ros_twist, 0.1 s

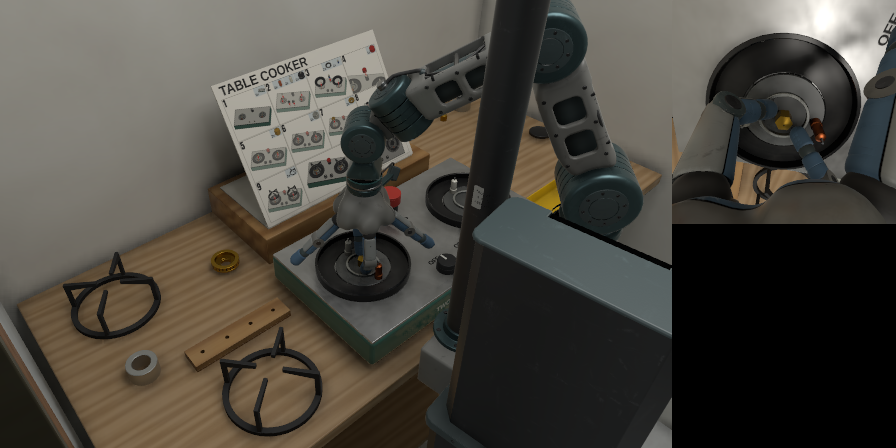R -9 406 103, 0 0 -100, -63 -78 0, 28, tips 0 -24 157, 124 0 138, 0 24 157, -123 0 139. Base. Camera -613 -91 832, 56 52 -64, 67 -74 -2

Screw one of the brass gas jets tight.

twist: {linear: {x: -0.001, y: 0.002, z: 0.004}, angular: {x: 0.00, y: 0.00, z: 0.20}}
gripper: {position: 0.027}
thumb: {thumb_x: 0.000, thumb_y: 0.021, thumb_z: -0.001}
index: {index_x: 0.000, index_y: 0.000, index_z: 0.000}
middle: {middle_x: 0.000, middle_y: -0.024, middle_z: -0.001}
ring: {ring_x: 0.000, ring_y: 0.000, ring_z: 0.000}
cmd_vel: {linear: {x: 0.000, y: 0.000}, angular: {z: 0.00}}
